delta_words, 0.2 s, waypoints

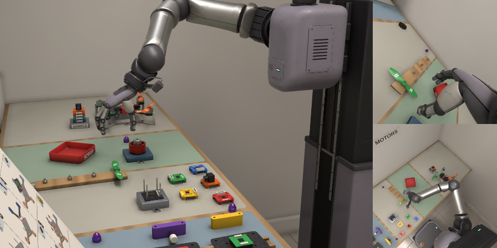R -181 407 1218, 0 100 0, -97 0 -26, 64, tips 12 1 104, 20 78 105, 5 78 105, -8 34 55. Base. Camera 523, 0 31 95, 100 1 0

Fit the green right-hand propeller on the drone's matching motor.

R right 1 down 38 near 49 tipaway 0 close 1t500500500i500500500m500500500r500500499
